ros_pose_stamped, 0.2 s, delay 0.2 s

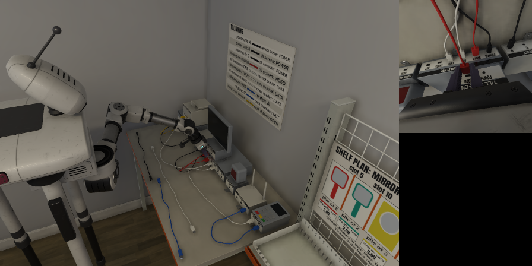R 800 265 903, 44 1 -90, -2 100 0, 20. Base. Camera 280 -862 1850, 33 77 -55, 92 -39 0
pose: {position: {x: 0.7997, y: 0.2647, z: 0.9035}, orientation: {x: -0.008, y: 0.974, z: 0.002, w: 0.226}}
gripper: {position: 0.0199}
base: {forward: 0.0000, left: 0.0000, turn_left: 0.000}

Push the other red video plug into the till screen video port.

pose: {position: {x: 0.8137, y: 0.2647, z: 0.9035}, orientation: {x: -0.010, y: 0.974, z: 0.005, w: 0.225}}
gripper: {position: 0.0000}
